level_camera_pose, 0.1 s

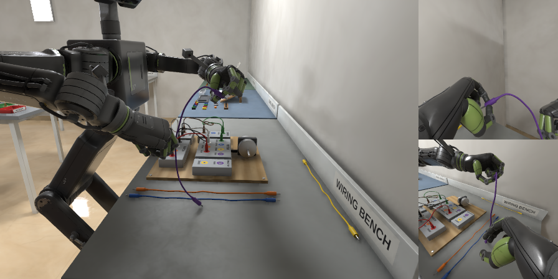R -128 225 563, -8 84 53, 97 -5 24, 22, tips 15 28 124, 23 65 126, 6 66 125, -10 41 66, -21 39 59. L 33 114 627, -14 61 -78, -64 55 54, 1, tips 18 -35 106, 19 -56 107, 6 -45 62, -10 -43 56, -22 -42 51. Base. Camera 407, 0 33 94, 100 0 0
R468556391492584553597495524022t500500500i500500500m500500500r500500500l500500500 L508529407486561422436555554001t500500500i500500500m500500500r500500500l500500500 B500500500

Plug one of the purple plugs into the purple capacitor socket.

Ri500500499m500500499l501500500 L508530408482560422432549554000t501492496i502508495
